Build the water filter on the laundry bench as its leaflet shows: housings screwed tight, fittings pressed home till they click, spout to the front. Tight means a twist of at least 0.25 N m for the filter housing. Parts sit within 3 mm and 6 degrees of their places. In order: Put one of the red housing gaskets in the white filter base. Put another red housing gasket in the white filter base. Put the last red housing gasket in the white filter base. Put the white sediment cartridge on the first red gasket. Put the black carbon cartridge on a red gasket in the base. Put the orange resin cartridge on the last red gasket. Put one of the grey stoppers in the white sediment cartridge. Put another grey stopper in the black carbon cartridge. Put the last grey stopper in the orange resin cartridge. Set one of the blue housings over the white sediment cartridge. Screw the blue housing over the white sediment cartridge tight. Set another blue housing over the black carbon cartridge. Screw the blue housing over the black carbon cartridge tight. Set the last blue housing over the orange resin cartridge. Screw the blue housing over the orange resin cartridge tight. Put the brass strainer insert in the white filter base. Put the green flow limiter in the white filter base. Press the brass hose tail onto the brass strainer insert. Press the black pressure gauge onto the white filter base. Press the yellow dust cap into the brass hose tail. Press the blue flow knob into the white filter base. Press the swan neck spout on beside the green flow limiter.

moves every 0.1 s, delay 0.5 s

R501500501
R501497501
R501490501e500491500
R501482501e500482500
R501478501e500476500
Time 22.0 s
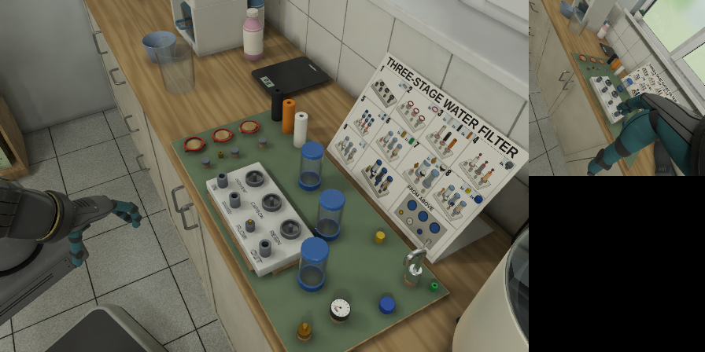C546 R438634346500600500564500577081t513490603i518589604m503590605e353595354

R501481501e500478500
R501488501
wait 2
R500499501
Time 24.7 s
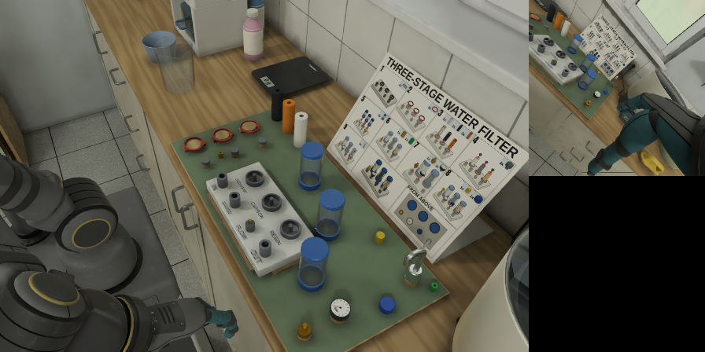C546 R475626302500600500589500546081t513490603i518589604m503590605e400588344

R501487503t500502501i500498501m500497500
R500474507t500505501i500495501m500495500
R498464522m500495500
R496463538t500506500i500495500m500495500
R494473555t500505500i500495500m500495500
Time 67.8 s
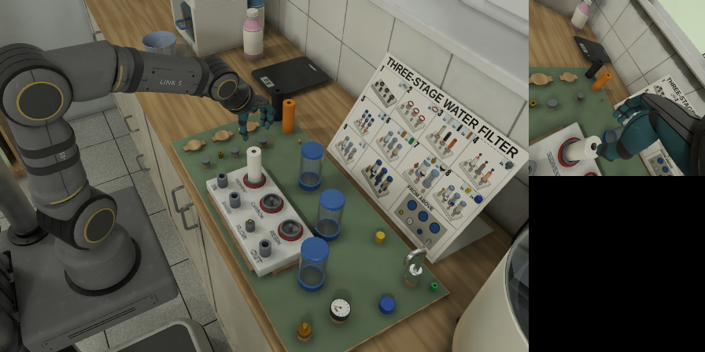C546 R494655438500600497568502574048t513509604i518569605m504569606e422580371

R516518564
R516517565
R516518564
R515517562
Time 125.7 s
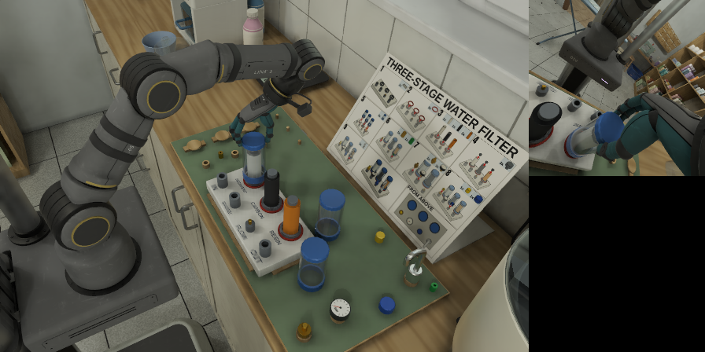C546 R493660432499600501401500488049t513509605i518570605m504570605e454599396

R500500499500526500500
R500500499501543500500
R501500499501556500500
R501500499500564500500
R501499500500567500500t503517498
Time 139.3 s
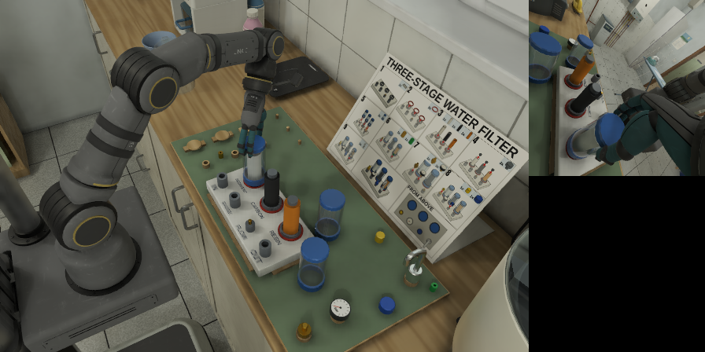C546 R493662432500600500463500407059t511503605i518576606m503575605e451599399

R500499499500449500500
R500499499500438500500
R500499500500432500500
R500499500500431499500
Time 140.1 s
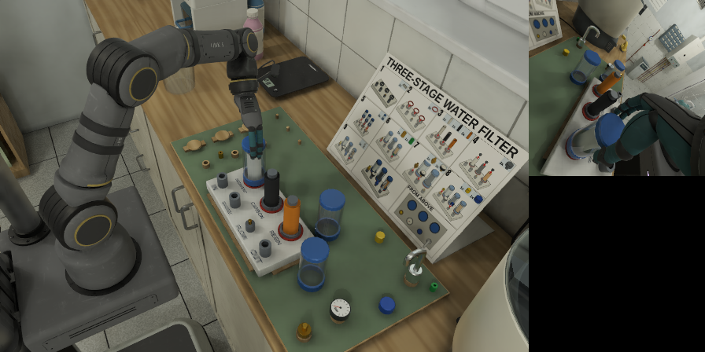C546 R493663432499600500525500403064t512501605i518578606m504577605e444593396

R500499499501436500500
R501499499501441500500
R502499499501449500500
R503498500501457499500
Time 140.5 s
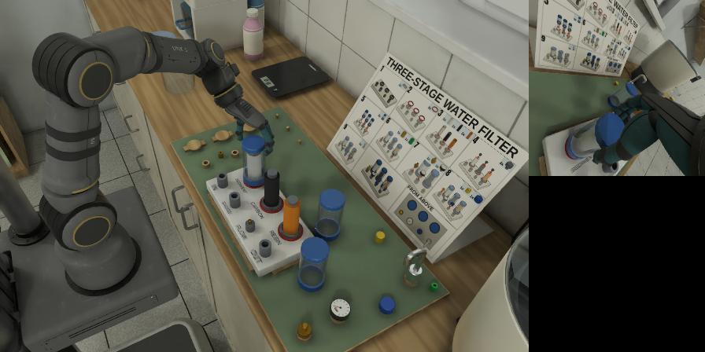C546 R493663432500600500589500453064t512501605i518578606m504577605e431584384

R503498500501462500500
R502499499501463500500
R502500499500463500500
R502500500500462499500
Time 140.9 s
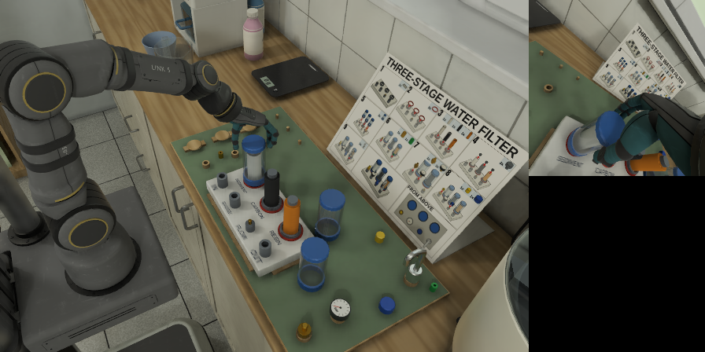C546 R492663432499600499596501527064t512501605i518578606m504577605e420581373

R502499501501461499500
R502499501501453500500
R501499501501443500500
R501499501501435500500
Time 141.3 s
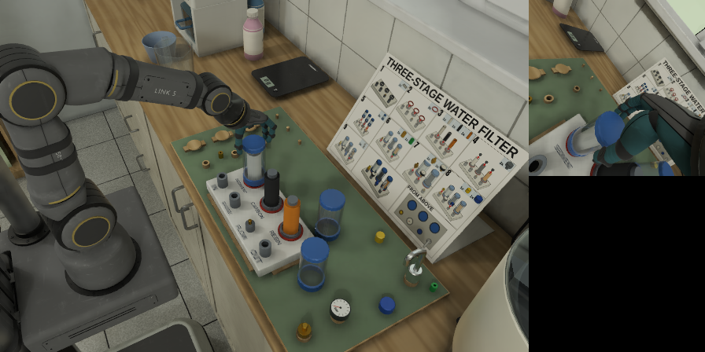C546 R492663432499600499574501567064t512501605i518578606m504577605e419580370

R501499500501431500500
R501500500501430500500
R501500499500429501500
R500501499500430501500
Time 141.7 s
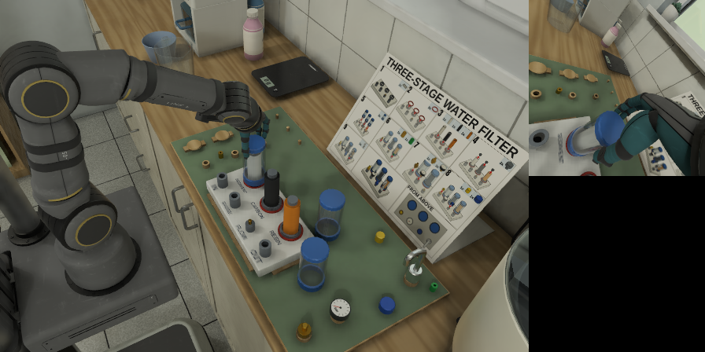C546 R492663432500600499534501594064t512501605i518578606m504577605e424581372

R500501499499430501500
R500501499500438501500
R501500499499448500500
R501500499500466500500
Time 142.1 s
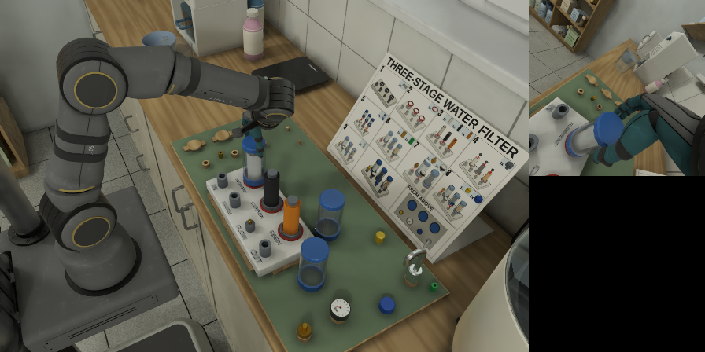C546 R493662432501600500456500590064t512501605i518578606m504577605e438585382

R500499499500482500500
hold
hold
R500500500
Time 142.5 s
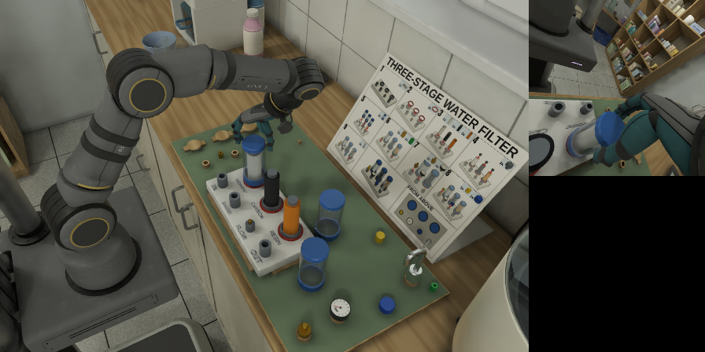C546 R493663432500600500405500531064t512501605i518578606m504577605e451594391

hold
hold
Rt500503500i500498500m500496500
Rt500509500i500492500m500491500
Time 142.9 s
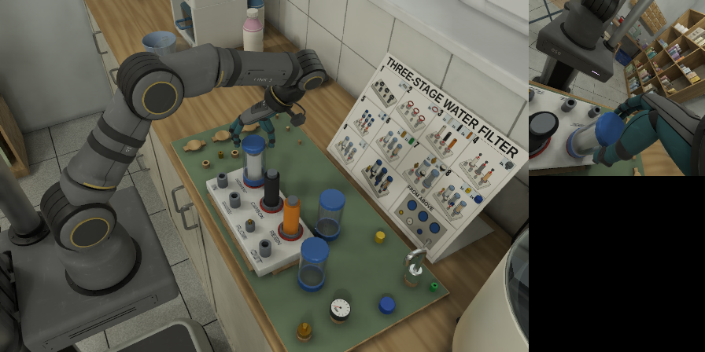C546 R493662432500600500400500509064t512501605i518578606m504577605e454598394

Rt500511500i500490500m500490500
Rt500504500i500491500m500495500
Rt500499500i500501500m500499500
Rt501506500i500498500m500498500
Rt501513499i500494499m500496499
Rt501517498i499490499m500494499
R501500499500504500500
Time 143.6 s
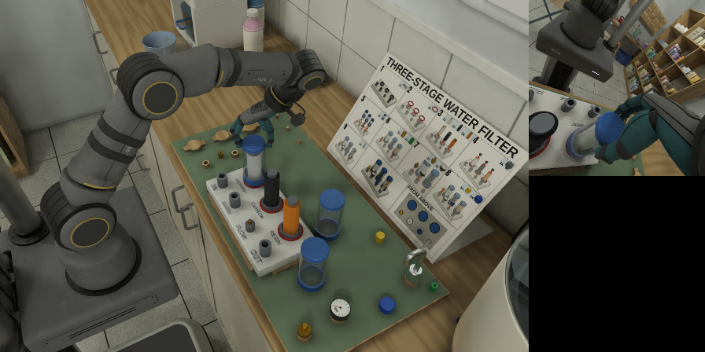C546 R493662432500600500400500509051t512507605i518572606m504571606e454598394

R501500499500515500500t501517498i499489499m500491499
R500500499500530500500
R500500499500547500500e482481486
R500500500500559500500i500489499
R501500500500566500500
R501499500500569500500
R501499500501569500500
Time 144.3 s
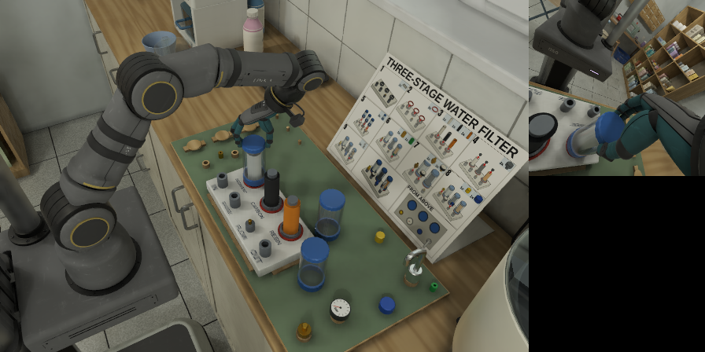C546 R493663432500600500401500515048t512509605i518571605m504570606e453597393

R500500500501569500500
R500500500501569500500
R501500500500566500500
R501500500500558500500
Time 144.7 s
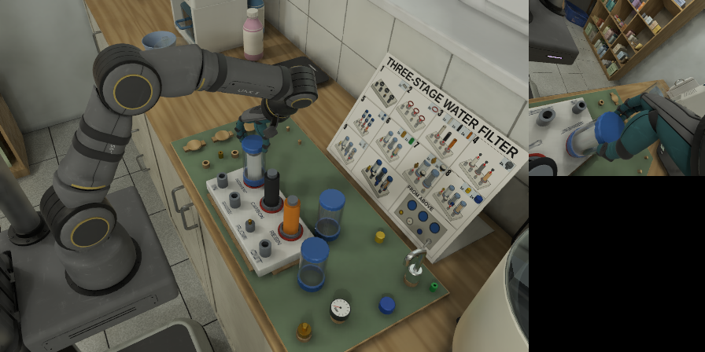C546 R492663432500600500428501570048t513509605i518570605m504570606e446590387

R501500500500548500500
R501500500500542499500
R501500500500538499500
R501500500500537499500
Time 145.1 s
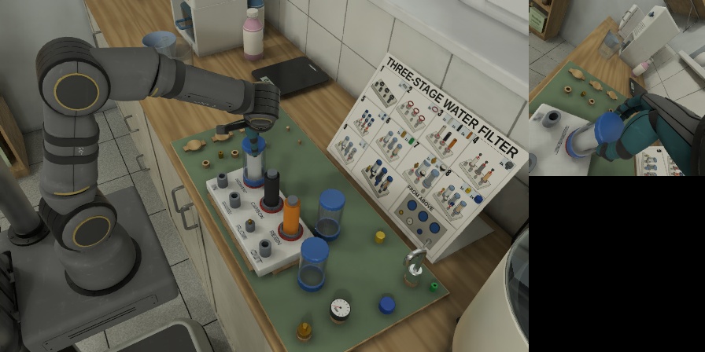C546 R492663432500600500502500600048t513509605i518570605m504569606e431582377

R501500501500536500500
R501500501500536500500
R501500500499541500500
R502500500499548499500
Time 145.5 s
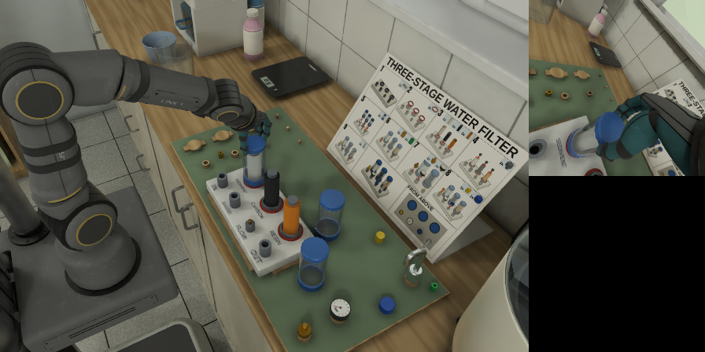C546 R492663432499600499561501579048t512509605i518570605m504569606e422580370

R502500500499556499500
R502500500499563499500
R503500500499567499500
R503500500499569499500t503517498m500492498
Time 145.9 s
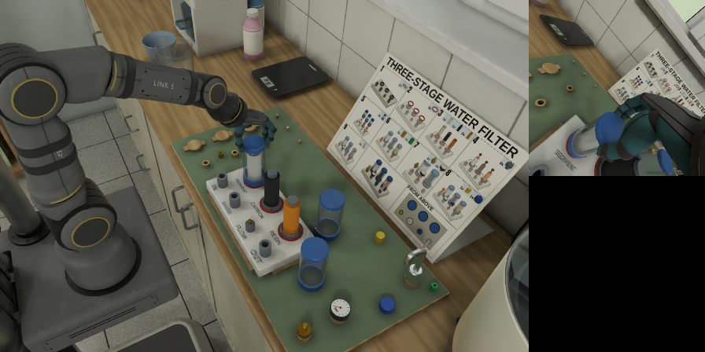C546 R492663432499600500589501546048t511509605i518570605m503570606e419580370

R502500500499570500500
R502500500499570500500
R502500500498570501500
R502500499498570501500
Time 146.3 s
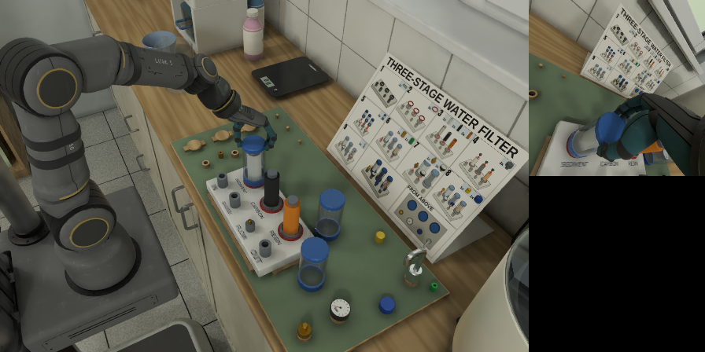C546 R492663432499600501599501486048t512509605i518570605m504570606e424581376

R502500499499565501500
R502500499499555501500
R502500499499540501500
R502499500499523501500
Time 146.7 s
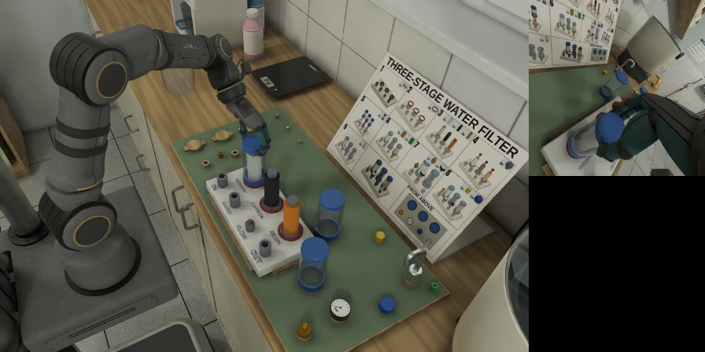C546 R493663432500600502558501418048t512509605i518570605m503569605e437587389

hold
hold
R502500499500500500500
hold
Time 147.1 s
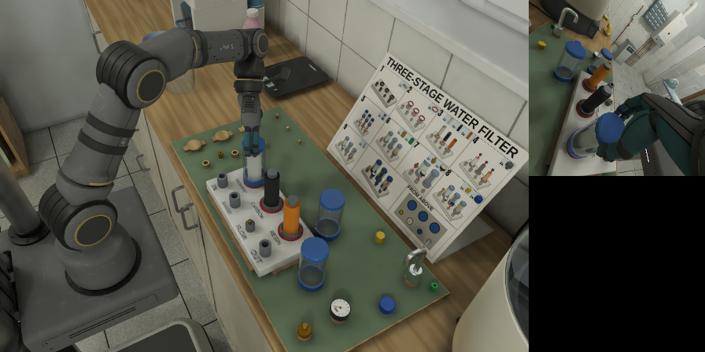C546 R493663432500600501485501401048t512509605i518570605m503569605e447596399

hold
hold
Rt502510500i499494500m500496500
Rt500501500i500499500m500499500
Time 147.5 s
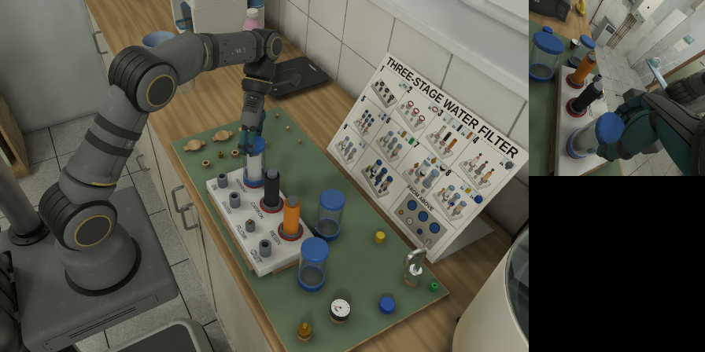C546 R493663432500600500465500406048t512509605i518570605m503570605e450598400

Rt500499500i500501500m500501500
Rt500499500i500502500m500502500
R501499500t500498500i500502500m500502500
Rt500497500i500502500m500503500
Rt501494500i500506500m500506500
Ri500505500
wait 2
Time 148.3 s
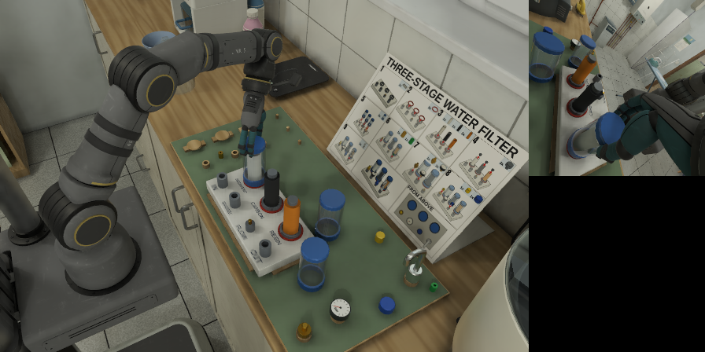C546 R493663432500600500465500406052t511507605i518572605m503571605e450598400

R501500499500495500500
R501500499500484500500
R500500500500469500500
R500500500500453500500e482481486
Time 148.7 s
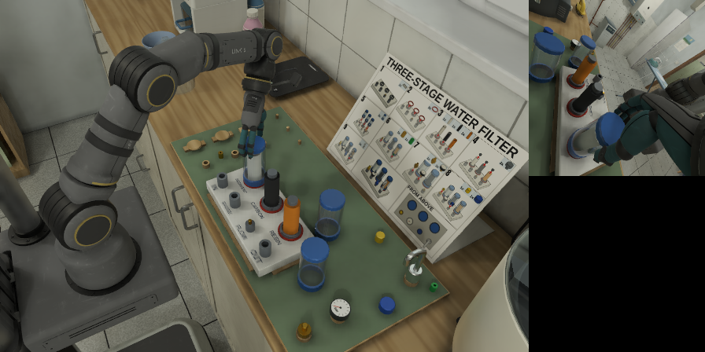C546 R493663432500600500465500406063t512501605i518578605m503577606e450599400

R500500500500443500500
R500499499500437500500
R500499500500436500500
R500499500500436500500
R500499500500436499500
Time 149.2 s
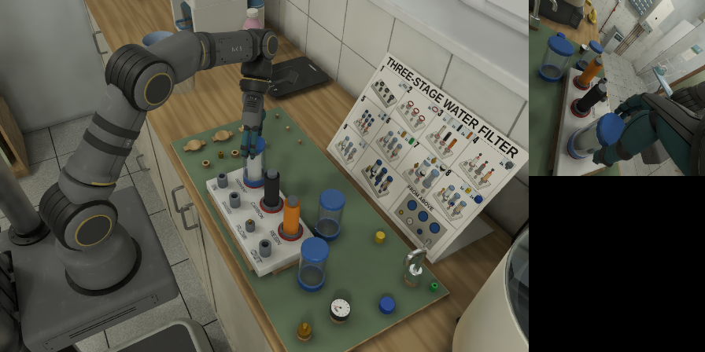C546 R493663432500600500481500402064t512501605i518578605m503578605e448597399

R499499500500436499500
R499499499500435500500
R499499499500435500500
R500499499500439500500
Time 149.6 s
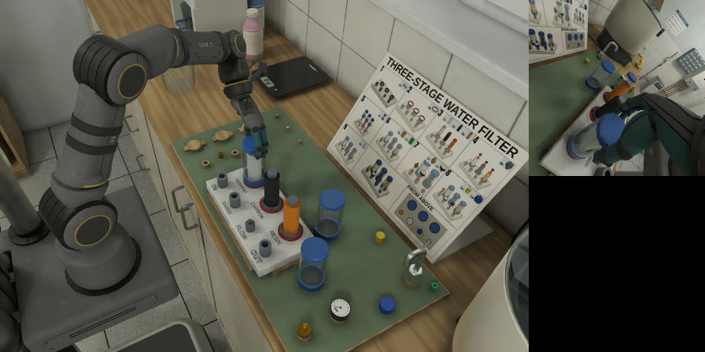C546 R493663433500600500549500413064t512501605i518578605m503578605e439588391

R501499499501448500500
R501499500501455500500
R502499500501460500500
R502499500501463500500
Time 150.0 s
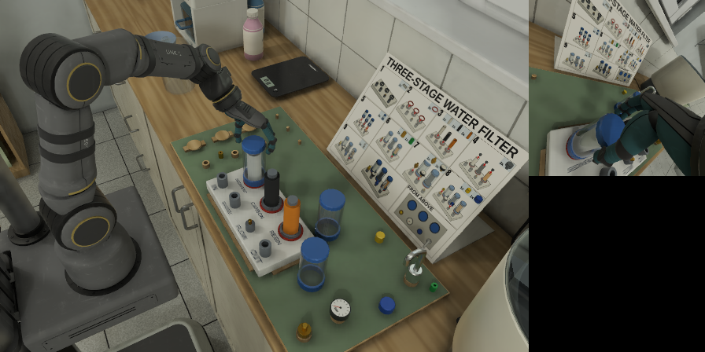C546 R493663433500600500596500471064t512501605i518578605m503578605e427582379

R503499499500464500500
R502499499500465499500
R502500500500461500500
R501500500501455500500
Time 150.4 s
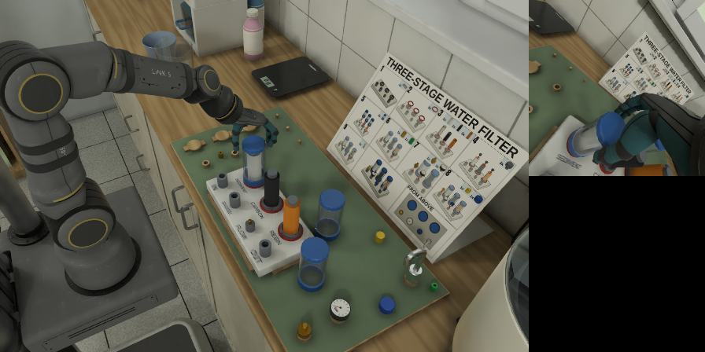C546 R492663432499600499593501536064t512501605i518578605m503578605e419580372

R501499501501447500500
R502498501502441500500
R501498501502437500500
R501499500501436500500
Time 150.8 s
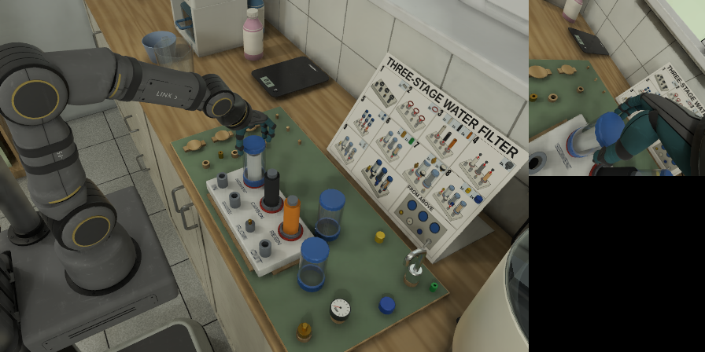C546 R492663432499600499570501572064t512501605i518578605m503578605e421580370

R501500499501435500500
R501501499500435500500
R501501499500435501500
R501501499499435501500e534528528
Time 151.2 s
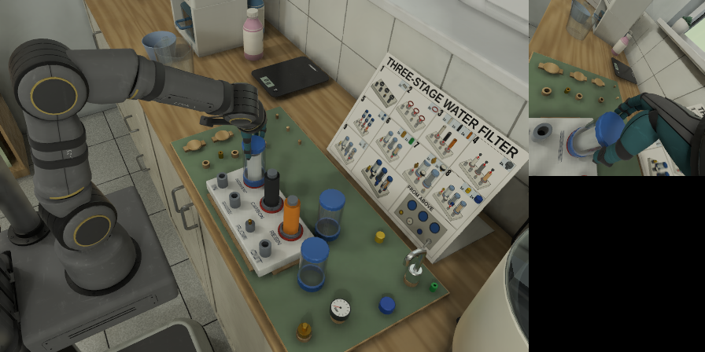C546 R492663432500600499519501598064t512501605i518578605m503578605e428581375

R500500499499438501500
R500500499500446500500
R500500500500458500500
R501500499500475500500
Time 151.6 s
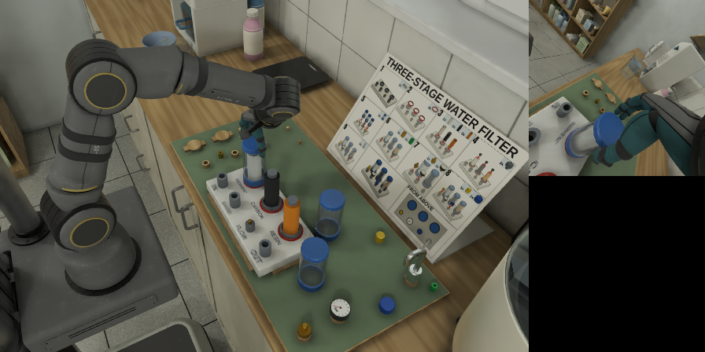C546 R492663432501600500446500584064t512501605i518578605m503578605e442587384

hold
hold
hold
hold
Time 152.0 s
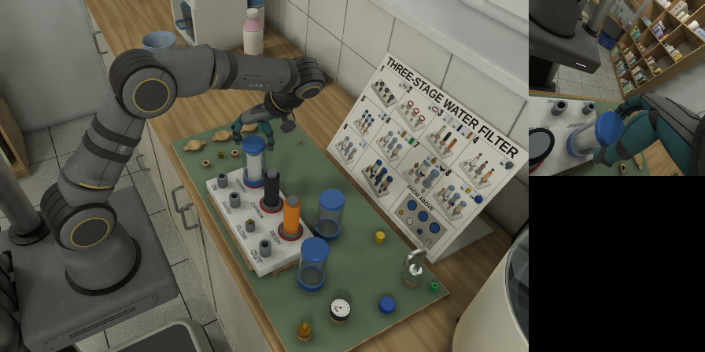C546 R493663432500600500403500526064t512501605i518578605m503578605e452596393

Rt500505500i500494500m500494500
Rt500511500i500489500m500489500
Rt501505500i500497500m500499499
Rt501515499i500491500m501496499
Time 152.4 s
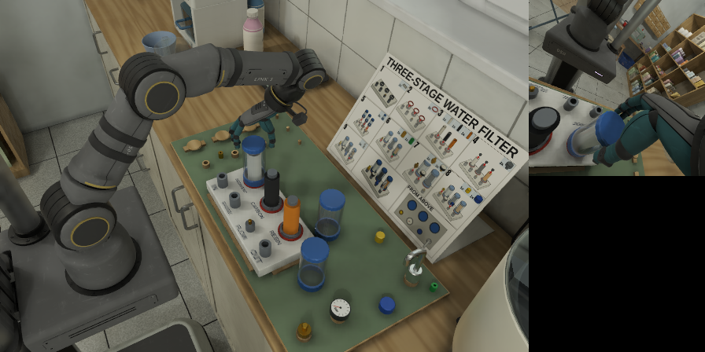C546 R493663432500600500400500504064t512501605i518578605m503578605e454598395

Rt502525496i499484498m501493498
Rt502532493i499478497m500490498
R500499500500508500500
R500499500500520500500t502533491i499474495m500486498
R500500500500537500500
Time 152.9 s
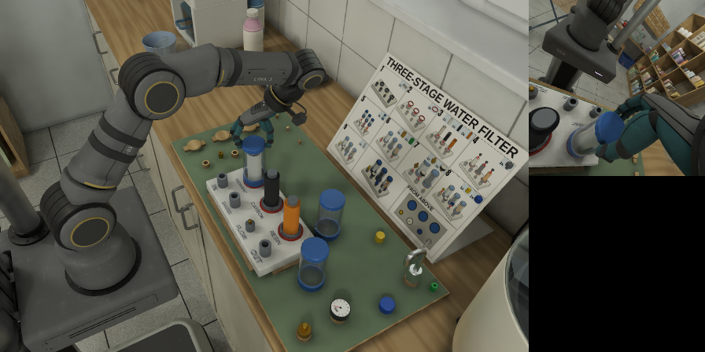C546 R493663432500600500400500504052t513507605i518572605m503572605e454598395

R500500500500552500500t502531491i500476495m501487498
R501500500500563500500t502529493i500479496m501489498
R501500500501568500500t501525495i499482498m500491499
R501499499501570500500t501522496i498485498m500493499
R501499499501570500500t500518498i498488499m500494500
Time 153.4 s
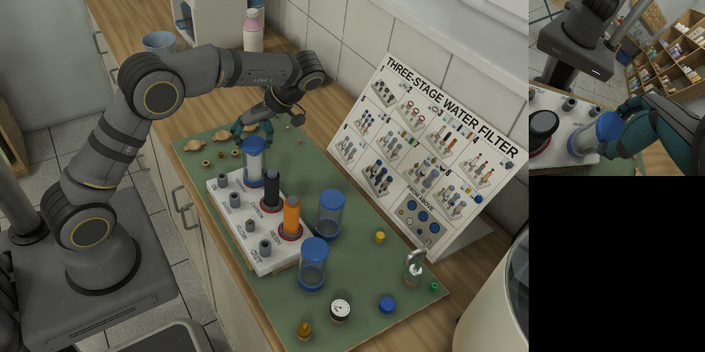C546 R493663432500600500401500513048t513511605i518571605m503571605e454598394

R501500499500570500500t500515498i499489499m500495499
R501500499500569500500t500514498i500490499
R501500499500563500500t500516498m500495499
R501500499501554500500t501521497i499486498m500493499
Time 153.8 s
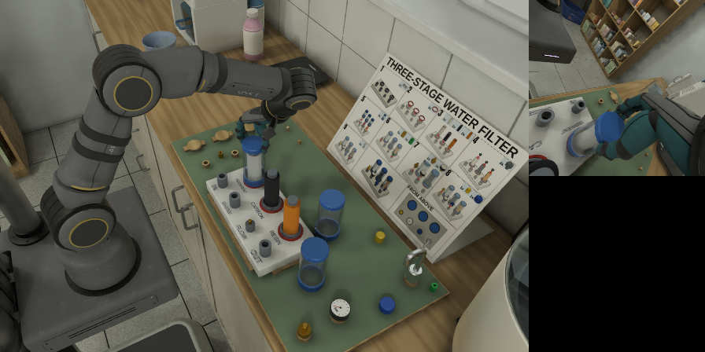C546 R493663432500600500430501572048t513509605i519570605m504570605e446590386

R501500499500546500500t502526495i499482497m500491499
R501500499500541500500t503528494i499481497m500490498
R502499499500538499500
R501499499500535499500t503526494
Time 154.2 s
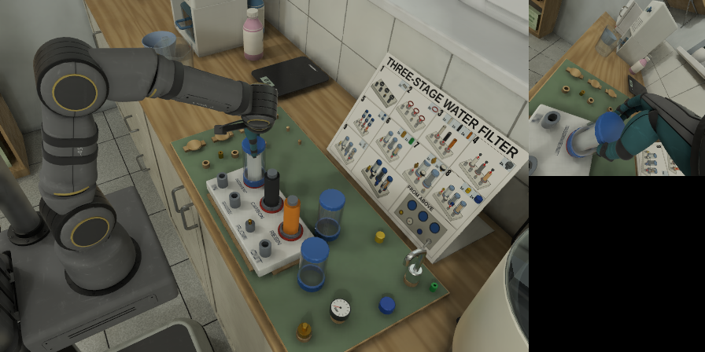C546 R492663432500600499506501600049t512509604i518570605m503570605e430582376

R501500500500534500500t502525495
R501500500500536500500t502524496i498483498m500491499
R501500500500542500500t502522496i498484498
R502500499499548499500t502520497i499485498m500492499
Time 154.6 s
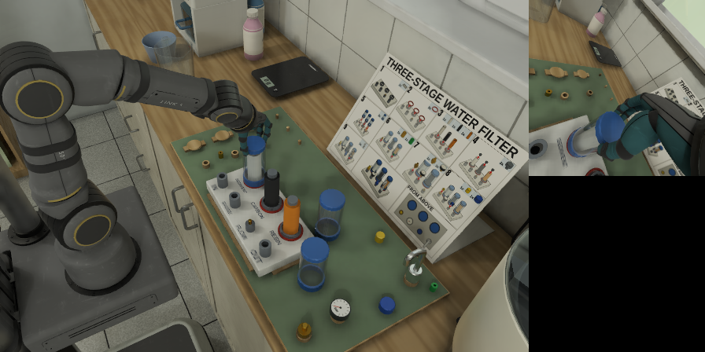C546 R492664432499600499562501579048t512510604i519570605m503571605e422580370

R502500499499556499500t502517498i499487499m500493499
R502499499499562499500t502516498
R502499499500567499500t501517498
R501500499499569500500t501521497i499485498m501493499
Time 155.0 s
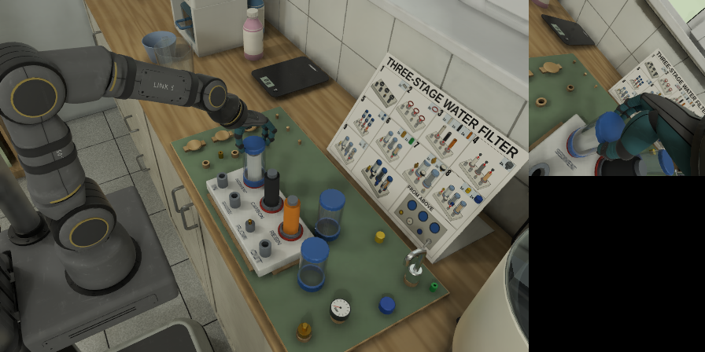C546 R492664432499600500588501547048t512510604i519570605m503570605e419580371

R501500500500570500500t501525496i499483498m501492499
R501500500499570500500t502528494i499482497
R500500500499564500500m500491498
R500500499499554500500
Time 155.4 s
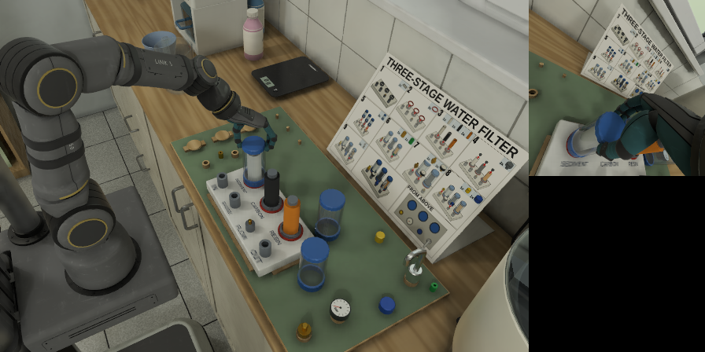C546 R492664432499600500599501487048t513509605i518570605m503570605e424581376

R500500499500539500500t507526495i498483497
R499500499500522500500t511524496i497484497
Rt515521497i496486498m500492499
R499499499t517517498i496489498m499494499
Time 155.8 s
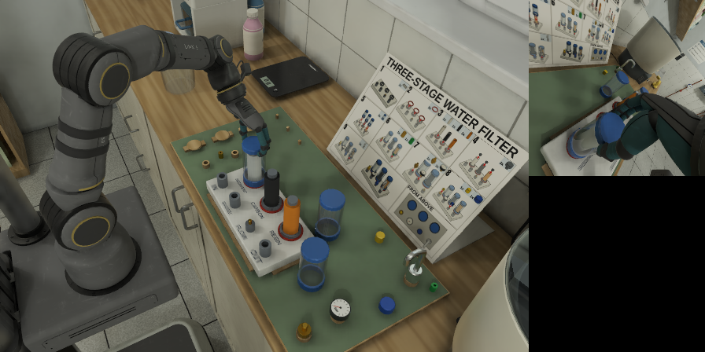C546 R493664432500600501558501419048t511509605i518569605m504570605e438587389

Rt516514499i496490499
Rt515512499i496491499m499495499
Rt506506500i499495500m500498500
Rt497501500i501499500m501500500
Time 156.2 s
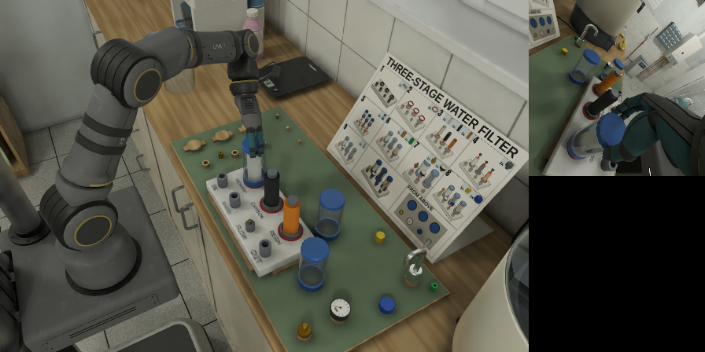C546 R493664432500600500511500401046t503511604i520569605m504570605e445593396

Rt497500500i501500500m501501500
Rt498499500i501501500m500502500
Rt499499500i500502500m500502500
Rt500498500i500503500m500503500
